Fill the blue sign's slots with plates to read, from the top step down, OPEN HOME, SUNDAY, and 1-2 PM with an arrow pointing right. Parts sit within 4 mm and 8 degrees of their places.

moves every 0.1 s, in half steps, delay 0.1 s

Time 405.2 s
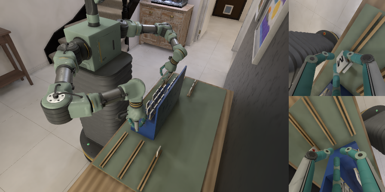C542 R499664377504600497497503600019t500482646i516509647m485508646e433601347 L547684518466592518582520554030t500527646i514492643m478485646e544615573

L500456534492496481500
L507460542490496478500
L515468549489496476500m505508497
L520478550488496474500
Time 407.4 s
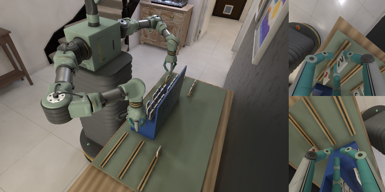C542 R499663377504600497497503600019t500482646i516509647m485508646e433601347 L560684537504600500581497558032t500527646i515491644m477486646e526609598

L496502502
L496504502
L496506502
L498508501
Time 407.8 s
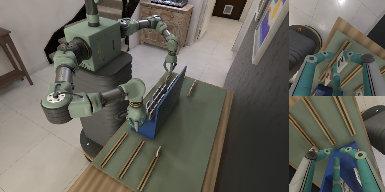C542 R499663377504600497497503600019t500482646i516509647m485508646e433601347 L560685537502600500584499554032t500527646i515491644m477486646e526609598

L497508499
L497510499
L497510499
L498510501
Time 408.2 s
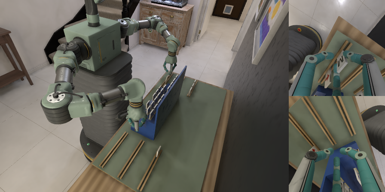C542 R499663377504600497497503600019t500482646i516509647m485508646e433601347 L560686537501600500584499554032t500527646i515491644m477486646e526610597

L498506501
hold
hold
L497498499
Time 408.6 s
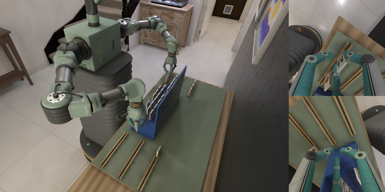C542 R499663377504600497497503600019t500482646i516509647m485508646e433601347 L560688537501600500584499554032t500527646i515491644m477486646e526611597

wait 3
Lt500496499m504506498
Lt500499500m501502500
Lt500501500m499500500
Lt500502500i502499500m498499500
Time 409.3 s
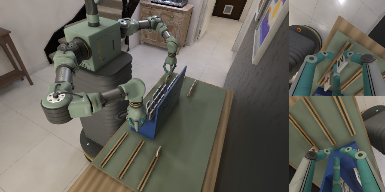C542 R499663377504600497497503600019t500482646i516509647m485508646e433601347 L560688537501600500584499554033t500528647i515491644m476485646e526611597

Lt500503499i504498500m497498499
Lt500504500i505497501m496498500
Lt500505500i510494502m495498500
Li510494502m497499500
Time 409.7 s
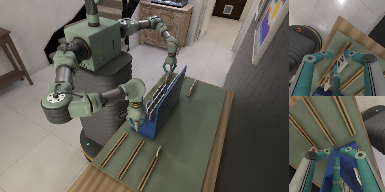C542 R499663377504600497497503600019t500482646i516509647m485508646e433601347 L560688537501600500584499554041t500532646i519489644m473484646e526611597

Lt500502500i509495501
Li505497501m499500500
L499496498
L505492497500502500500
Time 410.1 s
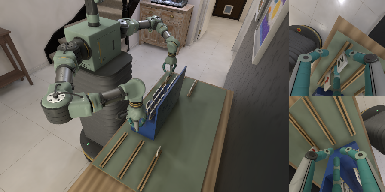C542 R499663377504600497497503600019t500482646i516509647m485508646e433601347 L560688537501600500584499554051t500534646i528484646m471483646e526611597

L511488494499502498500i501499500
L514484492498502496500
L515482490495502496500
L513480491495502496500
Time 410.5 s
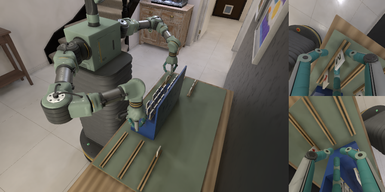C542 R499663377504600497497503600019t500482646i516509647m485508646e433601347 L562687536502600500585498553052t500534646i529483646m470483646e527610597

L510480493495502496500
L505484497
L502490499499502498500
hold
